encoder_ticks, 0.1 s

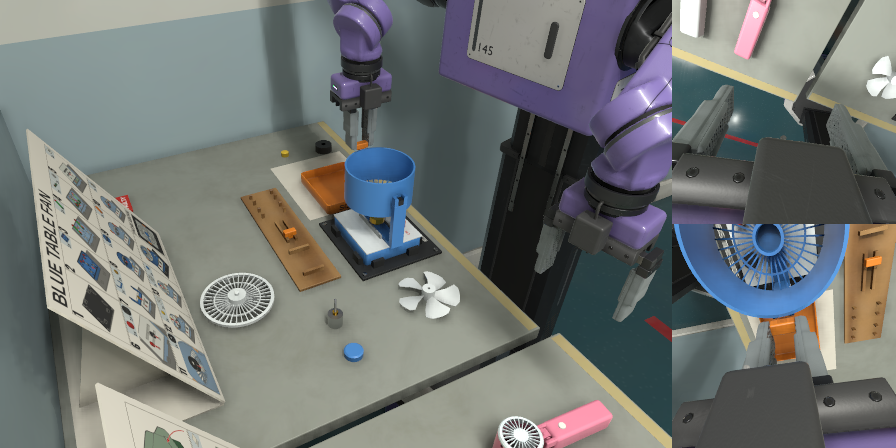R joints 130 43 49 134 -54 -75 22, 353 -140 181, 0 0 -100, 97 -24 0, 23. L joints 164 17 -9 123 -10 -46 16, 410 334 207, 0 0 -100, 0 -100 0, 94. Torso joints 783. Base. Camera 945 518 668, -50 -61 -61, -77 63 0
3529,2542,2610,3570,1430,1193,2295,23,3912,2244,1946,3448,1937,1519,2226,94,783,0,0,2048

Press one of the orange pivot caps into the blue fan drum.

3533,2541,2605,3573,1428,1199,2328,0,3911,2244,1946,3448,1937,1519,2227,94,783,0,0,2048
